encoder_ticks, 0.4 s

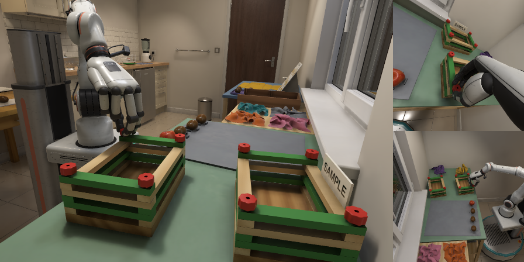R joints 55 -21 126 9 48 -48, 370 -310 129, 0 0 -100, 85 -52 0, 17, tips 18 46 176, 35 82 177, 8 87 178, -14 61 80, -31 59 73. Torso joints 348. Base. Camera 689 -908 347, -18 93 -32, 98 20 4
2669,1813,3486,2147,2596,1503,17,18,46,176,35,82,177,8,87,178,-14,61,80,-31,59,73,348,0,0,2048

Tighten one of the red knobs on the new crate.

2669,1813,3487,2144,2594,1511,29,19,39,176,35,92,177,8,94,178,-14,60,83,-31,58,76,348,0,0,2048
